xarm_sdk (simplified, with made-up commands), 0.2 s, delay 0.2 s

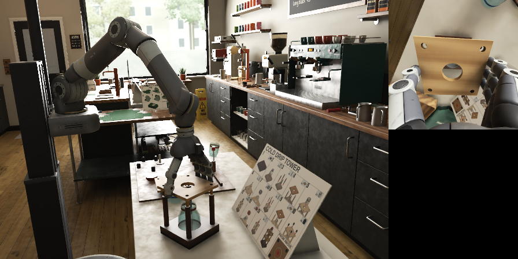R 419 -517 970, 1 1 -100, 90 44 1, 145, tips 0 -87 176, 30 81 178, 0 81 178, -30 81 179. Base. Camera 119 -1527 1427, 30 92 -25, 95 -32 -4
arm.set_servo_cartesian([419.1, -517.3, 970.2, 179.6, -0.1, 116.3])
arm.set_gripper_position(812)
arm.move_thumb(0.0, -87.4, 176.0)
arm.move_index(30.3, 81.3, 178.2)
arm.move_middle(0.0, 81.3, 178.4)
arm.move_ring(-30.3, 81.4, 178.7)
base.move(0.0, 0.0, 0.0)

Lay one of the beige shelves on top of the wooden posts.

arm.set_servo_cartesian([419.3, -517.4, 967.6, 179.1, 0.1, 116.3])
arm.set_gripper_position(729)
arm.move_thumb(0.0, -74.6, 179.6)
arm.move_index(30.3, 73.9, 179.9)
arm.move_middle(0.0, 74.0, 180.0)
arm.move_ring(-30.3, 75.1, 180.5)
